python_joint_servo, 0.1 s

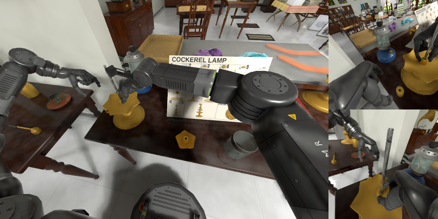R joints 104 -10 -93 68 89 -41 51, 476 301 134, -32 38 -87, 77 64 0, 8, tips 15 31 124, 15 63 125, 7 45 63, -10 43 56, -22 41 51. L joints 61 74 -31 72 109 -81 -19, 508 482 141, -14 -38 -91, -94 34 0, 43, tips 15 -7 124, 15 -87 125, 6 -43 74, -10 -41 66, -22 -39 60. Torso joints 165. Base. Camera 171 22 497, 60 16 -78, 21 -98 -4
right.servo_j([1.811, -0.175, -1.626, 1.193, 1.546, -0.721, 0.888])
right.gripper.move(0.008)
right.move_thumb(0.015, 0.031, 0.124)
right.move_index(0.015, 0.063, 0.125)
right.move_middle(0.007, 0.045, 0.063)
right.move_ring(-0.010, 0.043, 0.056)
right.move_little(-0.022, 0.041, 0.051)
left.servo_j([1.061, 1.290, -0.546, 1.260, 1.907, -1.405, -0.334])
left.gripper.move(0.043)
left.move_thumb(0.015, -0.007, 0.124)
left.move_index(0.015, -0.087, 0.125)
left.move_middle(0.006, -0.043, 0.074)
left.move_ring(-0.010, -0.041, 0.066)
left.move_little(-0.022, -0.039, 0.060)
torso.move(0.165)
base.move(0.000, 0.000, 0.000)

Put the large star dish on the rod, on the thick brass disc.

right.servo_j([1.812, -0.176, -1.627, 1.196, 1.544, -0.722, 0.893])
right.gripper.move(0.000)
right.move_thumb(0.020, 0.050, 0.117)
right.move_index(0.018, 0.044, 0.118)
right.move_ring(-0.011, 0.043, 0.056)
right.move_little(-0.021, 0.041, 0.051)
left.servo_j([1.061, 1.289, -0.546, 1.259, 1.908, -1.405, -0.335])
left.move_index(0.016, -0.086, 0.125)
left.move_ring(-0.010, -0.041, 0.067)
left.move_little(-0.021, -0.039, 0.060)
